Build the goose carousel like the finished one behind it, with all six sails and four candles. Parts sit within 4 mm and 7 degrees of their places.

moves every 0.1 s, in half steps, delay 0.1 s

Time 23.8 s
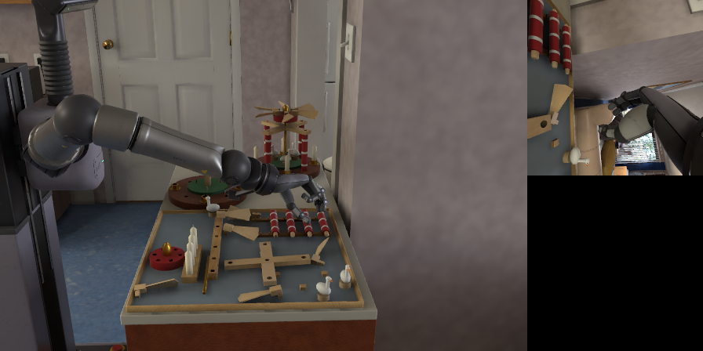C521 R525621503554582481572467561028t513519604i520560605m505560605r492534555e417565487

R488544372523494524500
R488546380522490520500
R495550413519492512500
R504548450
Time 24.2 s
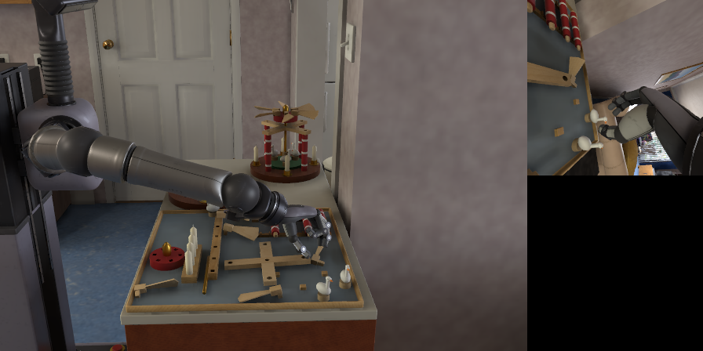C521 R524629482540591493575471559028t513519604i520560605m505560605r492534555e419579483

R509534482504498501500
hold
hold
hold
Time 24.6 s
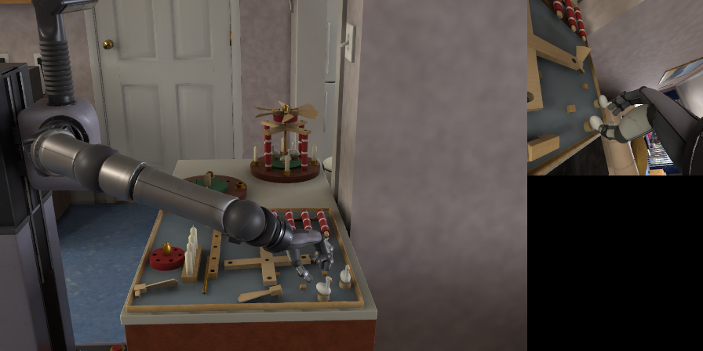C521 R524636475538593499575470559028t513519604i520560605m505560605r492534555e424587485

hold
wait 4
R504512501
R510528500
R515542501
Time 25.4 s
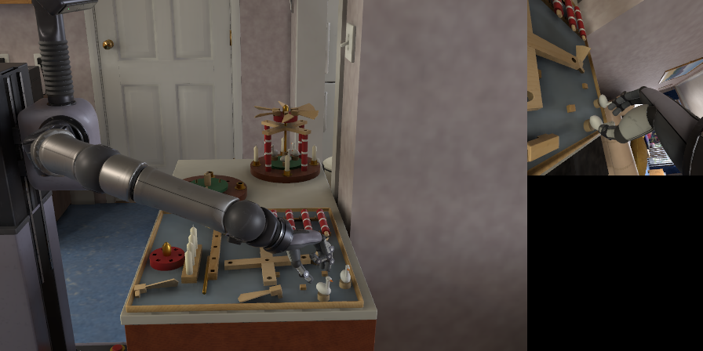C521 R525636475538592499575470559028t513519604i520560605m505560605r492534555e424587485

R515542501500498500500
R511528502
R504512501
hold
